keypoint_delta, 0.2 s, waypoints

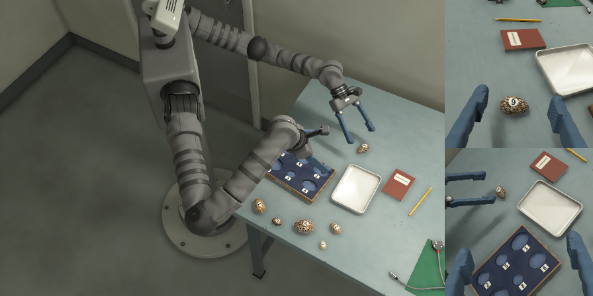R 166 1297 836, 47 84 27, 26 16 -95, 124. L 351 1464 1008, 40 62 -68, -86 -1 -51, 82. Camera 1540, -9 83 56, 99 11 0

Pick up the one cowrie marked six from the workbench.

R500502502501498501502499502 L502508497501500501501498501
